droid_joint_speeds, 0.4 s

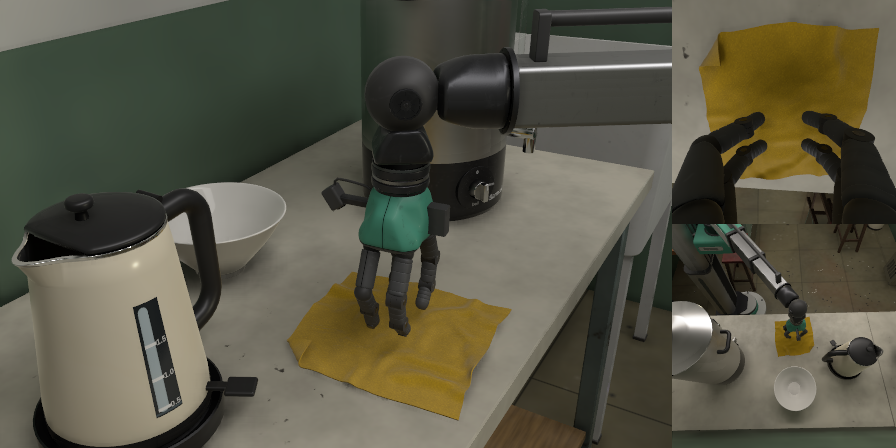R joints 56 167 167 0 -90 118, 511 -673 37, 0 -1 -100, -99 -12 0, 41, tips 19 -29 146, 18 28 147, -18 28 147, -18 -29 147. Torso joints 753. Camera 1111 -346 479, -74 -51 -44, -55 83 -3

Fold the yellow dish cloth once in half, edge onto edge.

[0.01, 0.002, 0.002, 0.01, -0.01, 0.04, 0.67, 0.000, 0.000, 0.000, 0.000, 0.000, 0.000, 0.000, 0.000, 0.000, 0.000, 0.000, 0.000, 0.000]
